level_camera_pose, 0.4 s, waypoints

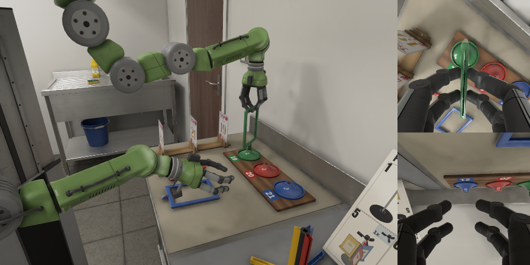R 67 421 626, 87 41 28, -31 0 95, 33, tips 18 -24 146, 18 25 146, -18 24 147, -18 -25 146. L 210 309 961, -1 100 3, 80 3 -60, 3, tips 18 10 146, 18 -9 147, -18 -9 146, -18 10 146. Base. Camera 541, -1 40 92, 100 2 0
R517605406587541528469500595033t500500500i500500500m500500500r500500500 L552577490499600503580503440003t500500500i500500500m500500500r500500500 B500500500

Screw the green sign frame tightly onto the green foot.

Rr500501500 L552579490499600503580503440000t500478488i500533480m500529482r500470482
